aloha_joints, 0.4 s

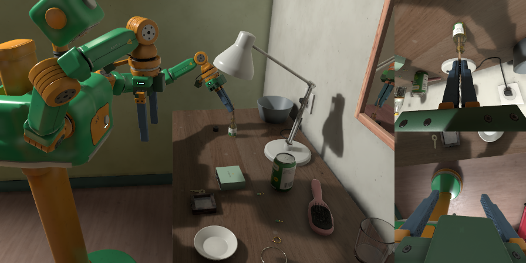R joints 149 28 -116 77 138 -108 44, 328 -147 285, -1 0 -100, 0 -100 0, 80. L joints 65 50 -22 58 -112 87 149, 518 344 122, 55 -25 -80, 39 92 -2, 3. Torso joints 671. Camera 528 -796 640, -11 87 -48, 99 12 0
[1.137, 0.868, -0.389, 1.016, -1.959, 1.515, 2.607, 0.03, 2.597, 0.490, -2.022, 1.340, 2.406, -1.888, 0.776, 1.00, 0.671]

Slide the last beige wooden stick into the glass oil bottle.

[1.101, 0.872, -0.382, 1.021, -1.947, 1.494, 2.591, 0.17, 2.597, 0.490, -2.022, 1.339, 2.406, -1.888, 0.776, 1.00, 0.671]
